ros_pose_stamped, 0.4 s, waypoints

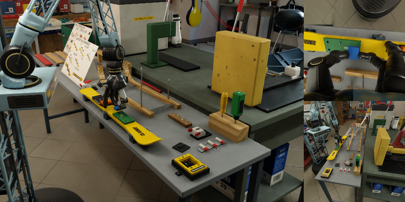R 477 73 86, 3 -14 -99, -42 90 -14, 22, tips 0 -26 158, 30 95 176, 0 20 159, -30 95 176. Base. Camera 431 -1310 722, 14 91 -40, 99 -16 0
pose: {position: {x: 0.4772, y: 0.0731, z: 0.0860}, orientation: {x: -0.215, y: 0.974, z: -0.070, w: 0.002}}
gripper: {position: 0.0224}
thumb: {thumb_x: 0.0000, thumb_y: -0.0256, thumb_z: 0.1578}
index: {index_x: 0.0303, index_y: 0.0950, index_z: 0.1765}
middle: {middle_x: 0.0000, middle_y: 0.0200, middle_z: 0.1594}
ring: {ring_x: -0.0303, ring_y: 0.0946, ring_z: 0.1764}
base: {forward: 0.0000, left: 0.0000, turn_left: 0.000}

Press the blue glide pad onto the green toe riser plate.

pose: {position: {x: 0.4763, y: 0.0728, z: 0.0790}, orientation: {x: -0.215, y: 0.974, z: -0.071, w: 0.002}}
gripper: {position: 0.0082}
thumb: {thumb_x: 0.0000, thumb_y: -0.0120, thumb_z: 0.1504}
index: {index_x: 0.0303, index_y: 0.0962, index_z: 0.1759}
middle: {middle_x: 0.0000, middle_y: -0.0005, middle_z: 0.1474}
ring: {ring_x: -0.0303, ring_y: 0.0944, ring_z: 0.1765}
base: {forward: -0.0004, left: 0.0000, turn_left: -0.001}
